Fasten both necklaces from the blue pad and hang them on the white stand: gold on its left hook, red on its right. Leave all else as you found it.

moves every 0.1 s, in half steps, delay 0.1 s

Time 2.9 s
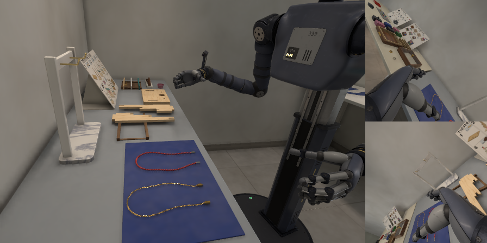C524 R513551473505503400400505496096t515488623i521606624m504606625r487607622l472604602e612570527 L569564341405515529529496596096t515512623i521394624m504394625r487393622l472396602e693558387

hold
R500504500 L500504500
R500518500e500518500 L500518500e500518500
R500534500e500536500 L500534500e500536500
R500546500e500544500 L500546500e501544498
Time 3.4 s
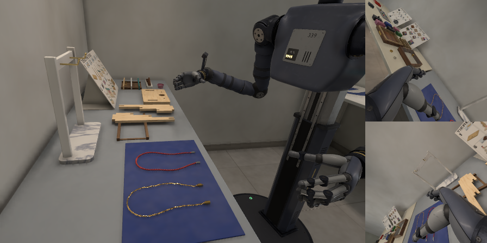C524 R513556473505503400400505495096t515488623i521606624m504606625r487607622l472604602e612573527 L569569341405515529529496596096t515512623i521394624m504394625r487393622l472396602e693562387

R500552500e502544497 L500552500e503540495
R500550500e502542497 L500550500e502540497
R500540500e500540500 L500540500e500542500
R500538500e499540502 L500538500e499542502
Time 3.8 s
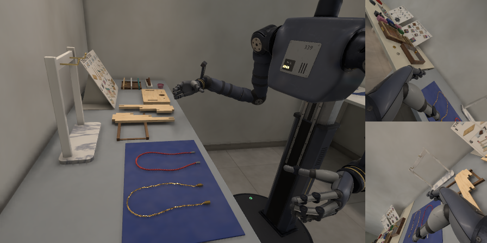C524 R513565473505503400400505495096t515488623i521606624m504606625r487607622l472604602e613581526 L569578341405515529529496596096t515512623i521394624m504394625r487393622l472396602e693569386

R500540500e500542500 L500540500e499542502
R500536500e499540502 L500536500e498542503
R500522500e497534505 L500522500e499538506
Le498520503
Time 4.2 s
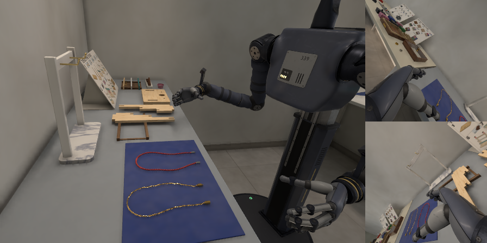C524 R513573473505503400400505495096t515488623i521606624m504606625r487607622l472604602e613590527 L569586341405515529529496596096t515512623i521394624m504394625r487393622l472396602e693578386

hold
hold
hold
hold
L500502500
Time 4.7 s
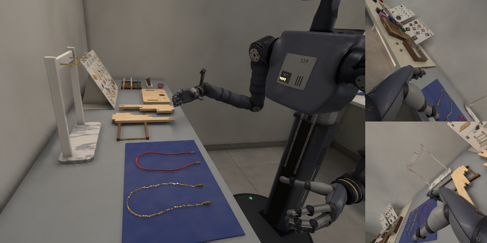C524 R513573473505503400400505495096t515488623i521606624m504606625r487607622l472604602e612592527 L569586341405515529529496596096t515512623i521394624m504394625r487393622l472396602e693580387

Li499500500m500513500r500505501
Li496500500m500539491r500528499l501515506
Li495500500m501556468r501560478l505546502
Li496500500m502545454r502557452l507562477
Lm502521461r505531448l506545453
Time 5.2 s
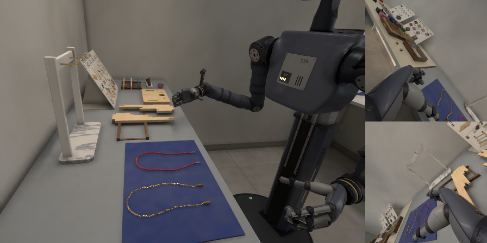C524 R513573473505503400400505495096t515488623i521606624m504606625r487607622l472604602e612592527 L569586341405515529529496596082t515512623i517394624m504436613r485428618l473417609e693580387

Ll503516461
Ll500500480
Ll500499495
Ll501500497
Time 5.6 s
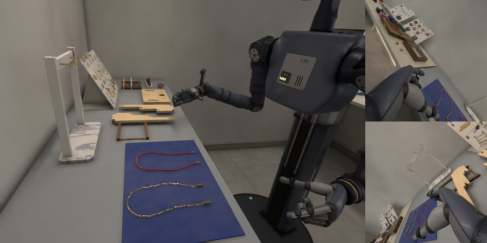C524 R513573473505503400400505495096t515488623i521606624m504606625r487607622l472604602e612592527 L569586341405515529529496596072t515512623i516395624m506457575r490459567l478461563e693580387

Ri498500500m500487500r500495501
Ri496500500m500461491r500472499l501485506
Ri495500500m501444468r501440477l505454502
Rm502455454r502443452l507438477
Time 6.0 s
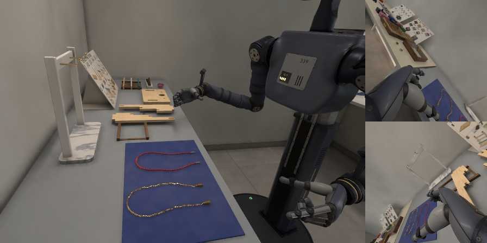C524 R513573473505503400400505495094t515488623i519605624m504588624r487596623l472600604e612592527 L569586341405515529529496596072t515512623i516395624m506457575r490460566l479461560e693580387

Ri498500500m502479461r505469448l506455454
Rr502494470l504484459
Rr500500493
Rr500500498l501500497
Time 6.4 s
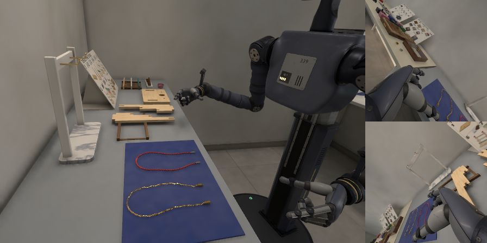C524 R513573473505503400400505496072t515488623i515605624m506544576r490540569l478538566e612592527 L569586341405515529529496596072t515512623i516395624m506457575r490460566l479461560e693580387

R500498496501498503500t500506502i500494502r500500498l501500498 L492502505500502500500t500494501i499511501
R500494481503492507500t500512501i500489501 L476506516501508498500t500488501i499517499
R500488465505486510500t500511501i500488501 L455512531499516497500t500488501i500515496
R501482452507478516500t500510499i500489496l500500499 L433514548498524496500t500489498i500513486
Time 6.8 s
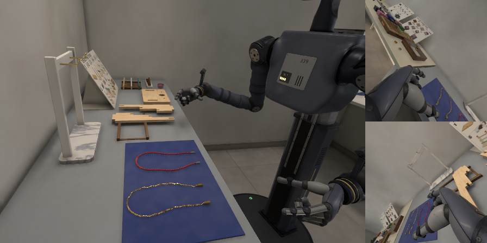C524 R513572470509504400400502491058t515497625i515596626m506543575r490540566l479539560e609592527 L566587344407516533533496594055t515503624i515410624m506457575r490460566l479461560e690582384

R505480442508474521500t500509495i500488488 L422514562495530497500t500489492i501512485
R508480441510474522500t500511488i501487483 L420510569493534496500t500487483i501510489
R510482445510474522500t501511484i501490487 L426506572492536498500t500490485i501508496
R515484448510472522500t501509487i501491494 L432500573489538498500t501489490i501502499
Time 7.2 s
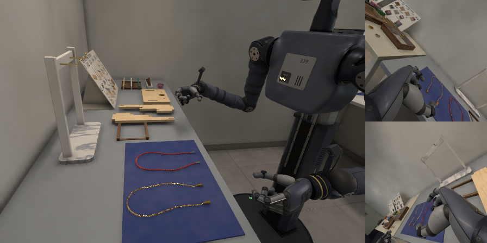C524 R515569459524512404404490475038t516509619i516580614m506543575r490540566l479539560e601593528 L552590356415519550550498586034t516489616i516424609m506457575r490460566l479461560e681586375

R516486451511474523500t501510493i500497499 L439498573487536499500t500498500i501502499
R515488456511474523500t499503498i500496500 L444496572486536501500t501492498i502510496m500500498r500500498l500500498
R518490459511474523500t500505499 L452492571486536501500t501496499i500502500m499500500r499500500l500500499
R520492463511476523500 L458490568485536502500t500498498i500503500
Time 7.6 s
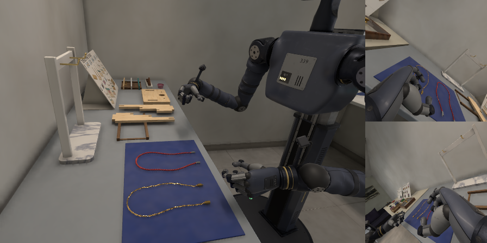C524 R519566449539525412414476455023t517520607i516573608m506543575r490540566l479539560e589593528 L538590373432524569572505570022t516481608i517430607m506457574r490460566l479461560e668587358

R520494468511476523500t500500499i500498499 L464490567485536502500t500492497i501507498m500500498r500500498l500499498
R521498470511474523500t500503499i501494498m500500498r500500498l500501498 L469492563482534503500t500501500i500498501m501500500r500500501l500500501
R520502475513474524500t500500501i500499500m499500500r499500500l500500499 L475492560481534505500t500501501r500500501
R518504478514476523500i500502501l500500501 L479492557482534506500i499494502e433470452
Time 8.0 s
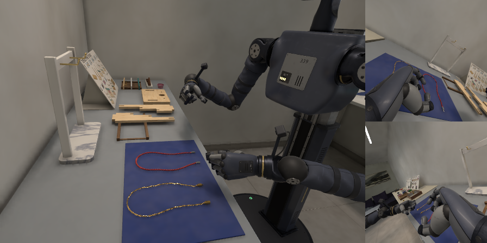C524 R523566442549540423429467437019t516522606i517569607m506544574r490540566l479539559e579592528 L530588388451533581587513547012t517474605i518435606m506457573r490460565l478461558e653583344

R518504483514476523500t500500501m500500501r500500501l500500501 L484492553482532506500e435474465
R517508487514476523500 L486492553481532505500e438478474
R517510492514476523500 L490492548480532506500e441484485
R514512497514476523500 L493492545481532507500
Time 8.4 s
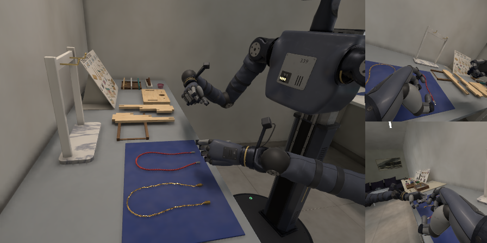C524 R528568439554557438449464422019t516523607i517571608m506543574r490540566l478539560e569589528 L527587400470543585595522523019t516477607i517430608m507457574r490460566l478461560e639577335

R513514501516476524500 L496494542480532506500
R510516506516478524500 L498496538479532508500
R508518510516478524500 L500498535480532509500
R505520515517476522500 L503498530480532509500
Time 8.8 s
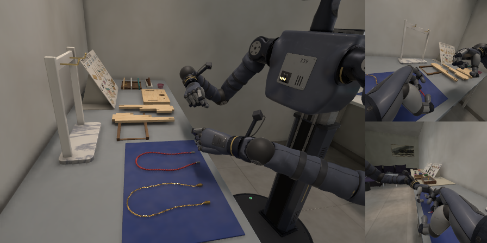C524 R530572440551575457473467410019t516523607i517571608m506543574r490540566l478539560e560584529 L527587410490556582595529492019t516477607i517430608m507457574r490460566l478461560e625575335

R502522520517476522500 L503498525479532508500
R499522528517478522500 L504500521479530508500
R498522534520478521500 L506502518479530508500
R495520539521476520500 L508500514480530509500
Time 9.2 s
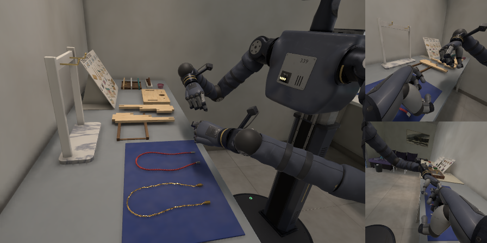C524 R530578446543587476494476403019t516523607i517571608m506543574r490540566l478539560e555580532 L528587415505568573588532465019t516477607i517430608m507457574r490460566l478461560e616573336

R491520546521476520500 L508500510480532509500
R485522554521478520500e483476520 L507502504480532506500
R484518556520480517500e487478520 L506502501480530506500
R488512547516486512500 L509502496479530508500
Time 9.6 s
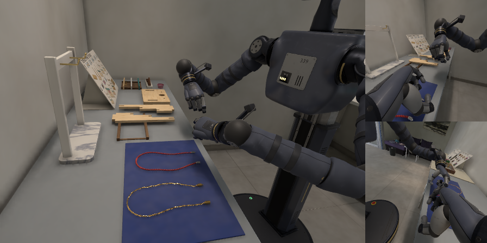C524 R528582455533594495511490401019t516523607i517571608m506543574r490540566l478539560e551575535 L530588416515578561577530444019t516477607i517430608m507457574r490460566l478461560e610570337

R492508533512490507500 L510500492480532509500
R498504515 L508500486481532507500
R500500504 L509500482480532506500
L506498478480532506500
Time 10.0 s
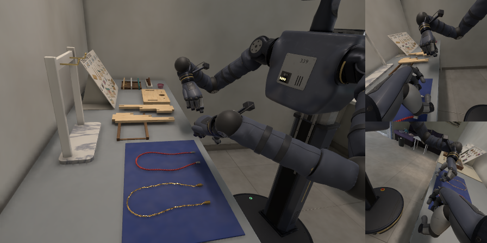C524 R526584463527596505520500402019t516523607i517571608m506543574r490540566l478539560e550572538 L532589413523588542557523421019t516477607i517430608m507457574r490460566l478461560e601565337

L507496474480532506500
L506494466480532506500
L507490462481532505500
L504488458481532505500
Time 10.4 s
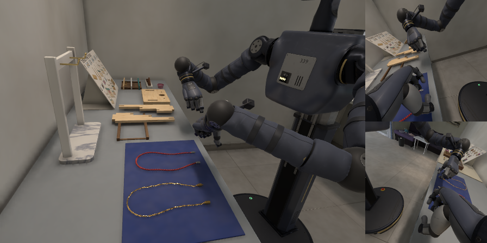C524 R526584463527596505520500402019t516523607i517571608m506543574r490540566l478539560e550572538 L534588407526593525538513408019t516477607i517430608m507457574r490460566l478461560e596560336

L504488458482530503500
L503488464486522501500
L500490477490514501500
L500494488
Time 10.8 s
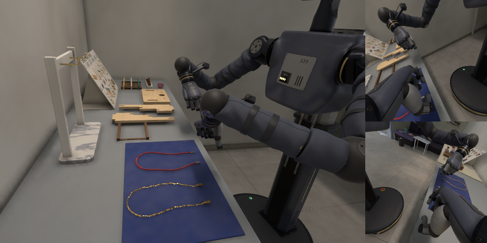C524 R526584463528596505520500402019t516523607i517571608m506543574r490540566l478539560e550572538 L535586397527596506517501401019t516477607i517430608m507457574r490460566l478461560e591553336

hold
hold
hold
B503500502
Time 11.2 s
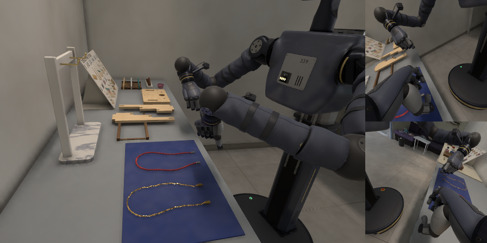C524 R526584463528596505520500402019t516523607i517571608m506543574r490540566l478539560e550572538 L535585396527596504515500401019t516477607i517430608m507457574r490460566l478461560e591553336

B512500510
B524500520
L495504497 B528501524
L494504494 B520500517
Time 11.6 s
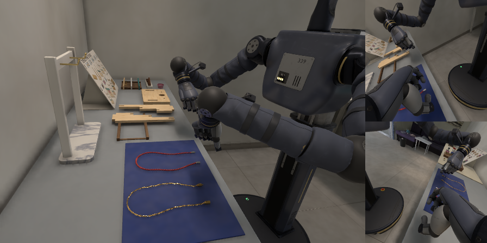C524 R520584457527596506523500403019t516523607i517571608m506543574r490540566l478539560e543572534 L531585390527596505519500402019t516477607i517430608m507457574r490460566l478461560e590553332

L503500499
hold
hold
hold
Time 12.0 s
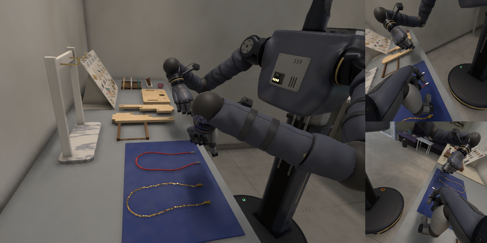C524 R517584453527596507525500403019t516523607i517571608m506543574r490540566l478539560e536572529 L530585387527596505521500402019t516477607i517430608m507457574r490460566l478461560e589553329

hold
L493504495
hold
hold
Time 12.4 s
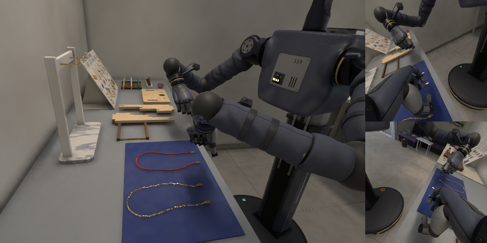C524 R516584452527596507525500403019t516523607i517571608m506543574r490540566l478539560e536572529 L529585386527596506521500402019t516477607i517430608m507457574r490460566l478461560e589553329

hold
hold
L498516510
L496532527
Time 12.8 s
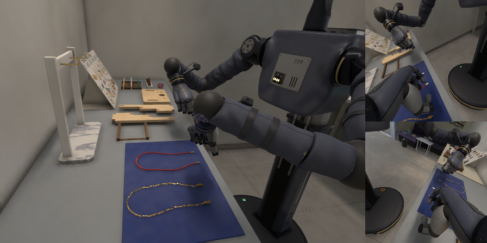C524 R516584453527596507525500403019t516523607i517571608m506543574r490540566l478539560e536572529 L529586387527596506521500402019t516477607i517430608m507457574r490460566l478461560e589554330

L493550541
L489560548
L487558540
L486548527
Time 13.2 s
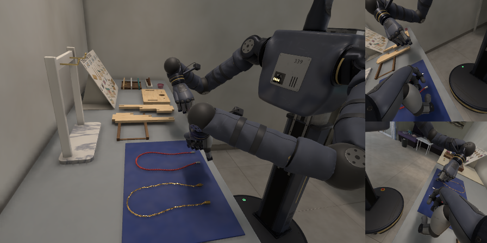C524 R516584453527596507525500403019t516523607i517571608m506543574r490540566l478539560e536572529 L526598396527596506521500402019t516477607i517430608m507457574r490460566l478461560e586559336

L491532516
L496520509
L497510505
L498506503
